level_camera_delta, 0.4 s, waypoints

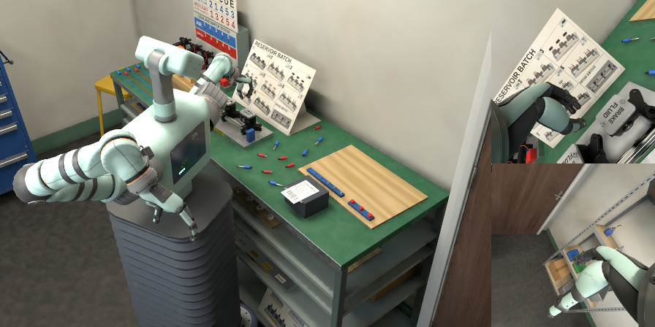R -184 779 812, 0 100 0, 88 0 -47, 81, tips 13 -10 103, 18 89 104, 3 90 105. L -51 1122 1955, -2 100 2, -83 -1 -55, 17, tips 12 -24 104, 20 -54 105, 6 -54 105. Base. Camera 1284, -3 60 80, 100 4 0

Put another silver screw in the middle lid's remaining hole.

R501500500 L616498401499519499501t500500500i500500500m500500500 B500500500
